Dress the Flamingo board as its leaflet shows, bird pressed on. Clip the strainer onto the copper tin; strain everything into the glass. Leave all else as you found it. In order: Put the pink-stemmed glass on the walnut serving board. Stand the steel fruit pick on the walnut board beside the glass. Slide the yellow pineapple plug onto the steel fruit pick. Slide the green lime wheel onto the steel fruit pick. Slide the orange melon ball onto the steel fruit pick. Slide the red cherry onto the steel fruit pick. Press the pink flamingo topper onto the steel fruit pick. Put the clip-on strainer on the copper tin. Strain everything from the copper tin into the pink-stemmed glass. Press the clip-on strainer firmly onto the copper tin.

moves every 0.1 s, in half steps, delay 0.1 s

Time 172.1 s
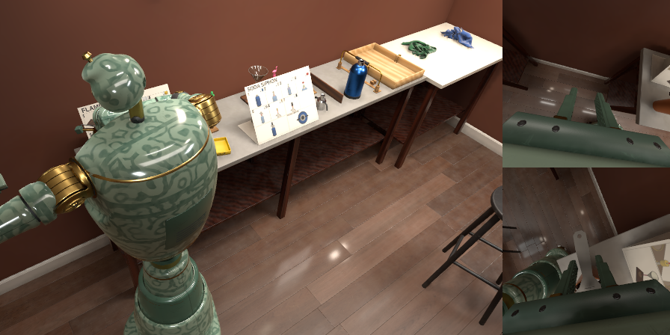C544 R362775536469594485456499590034e446724572 L300752466465582545579500562034e333700370

R517452506495500507500
R542464520495500509500
R563486530495500509500
R565508531495500507500
R551518524496500505500
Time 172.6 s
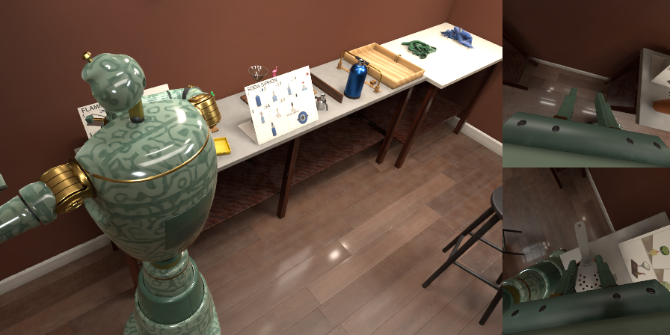C544 R372767541462591482457500590034e457721578 L300752466465582545579500562034e333700370

R528526511
R507530503499500502500e518522492
R500528500
R498522499
R500516500
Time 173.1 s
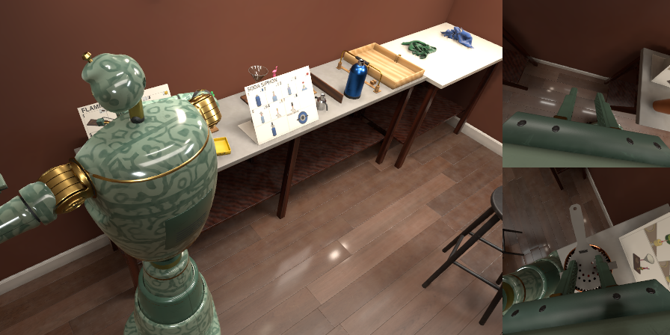C544 R376773543460590481457500590034e466724578 L300752466465582545579500562034e333700370

hold
hold
hold
hold
R500518500
